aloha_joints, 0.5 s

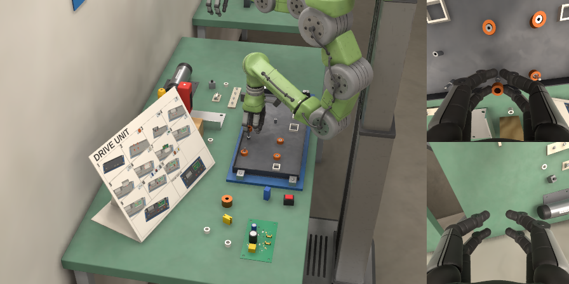R joints 36 32 34 51 110 160 -2, 525 -520 231, 0 0 -100, 26 97 0, 27, tips 18 -21 147, 18 22 147, -18 21 146, -18 -21 146. L joints -34 -35 37 108 124 143 57, 287 59 69, 0 0 -100, 18 98 0, 2, tips 18 10 145, 18 -8 144, -18 -17 147, -18 17 147. Torso joints 817. Base. Camera 89 1670 1246, 17 -78 -61, -98 -20 -2
[-0.589, -0.607, 0.651, 1.883, 2.169, 2.488, 1.003, 0.01, 0.018, 0.010, 0.145, 0.018, -0.008, 0.144, -0.018, -0.017, 0.147, -0.018, 0.017, 0.147, 0.630, 0.567, 0.593, 0.885, 1.914, 2.794, -0.027, 0.21, 0.018, -0.021, 0.147, 0.018, 0.022, 0.147, -0.018, 0.021, 0.146, -0.018, -0.021, 0.146, 0.817, 0.000, 0.000, 0.000]

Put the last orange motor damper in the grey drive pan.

[-0.589, -0.592, 0.616, 1.883, 2.198, 2.449, 1.033, 0.04, 0.018, 0.010, 0.145, 0.018, -0.010, 0.145, -0.018, -0.011, 0.145, -0.018, 0.010, 0.144, 0.630, 0.567, 0.593, 0.886, 1.914, 2.794, -0.027, 0.21, 0.019, -0.021, 0.147, 0.018, 0.023, 0.147, -0.018, 0.022, 0.146, -0.018, -0.022, 0.146, 0.817, 0.000, 0.000, 0.000]
